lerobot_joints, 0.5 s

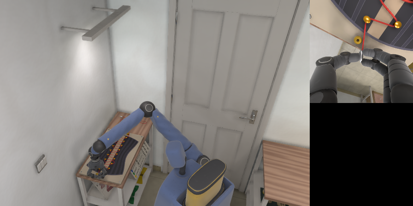R joints 129 -9 -105 93 -63 39 -39, 582 326 40, -4 3 -100, -57 -82 -1, 3, tips 0 -14 158, 15 12 160, -15 11 160. Torso joints 333. Base. Camera -627 909 1678, 58 -56 -59, -69 -72 1
{"j1.pos": 128.9, "j2.pos": -8.7, "j3.pos": -104.7, "j4.pos": 93.1, "j5.pos": -63.0, "j6.pos": 38.5, "j7.pos": -38.7, "grip.pos": 2, "thumb_x.pos": 0.0, "thumb_y.pos": -14.2, "thumb_z.pos": 157.6, "index_x.pos": 15.2, "index_y.pos": 11.7, "index_z.pos": 159.5, "middle_x.pos": -15.2, "middle_y.pos": 11.2, "middle_z.pos": 159.6, "t1.pos": 332.6, "forward.pos": 0.0, "left.pos": 0.0, "turn_left.pos": 0.0}

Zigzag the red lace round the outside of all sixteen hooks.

{"j1.pos": 131.9, "j2.pos": -1.0, "j3.pos": -105.7, "j4.pos": 107.9, "j5.pos": -59.1, "j6.pos": 35.8, "j7.pos": -54.7, "grip.pos": 0, "thumb_x.pos": 0.0, "thumb_y.pos": -7.2, "thumb_z.pos": 153.5, "index_x.pos": 15.2, "index_y.pos": 5.6, "index_z.pos": 156.4, "middle_x.pos": -15.2, "middle_y.pos": 5.0, "middle_z.pos": 156.4, "t1.pos": 333.4, "forward.pos": -0.1, "left.pos": 0.2, "turn_left.pos": 0.0}
